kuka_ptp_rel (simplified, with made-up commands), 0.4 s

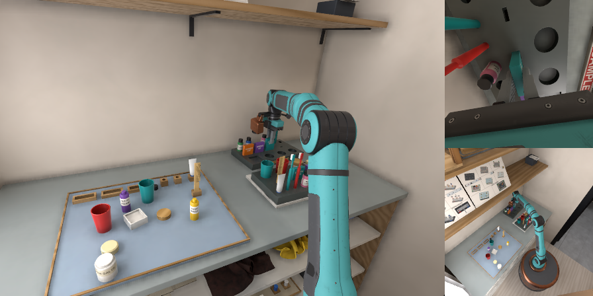R joints 24 24 74 0 82 -118, 826 -334 85, 0 0 -100, -100 -7 0, 14. Camera -88 405 557, 81 -41 -42, -43 -90 5

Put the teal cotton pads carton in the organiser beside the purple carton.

PTP_REL {A1 0.03, A2 0.09, A3 0.80, A4 0.00, A5 -0.89, A6 -0.03}
GRIP(12.4)
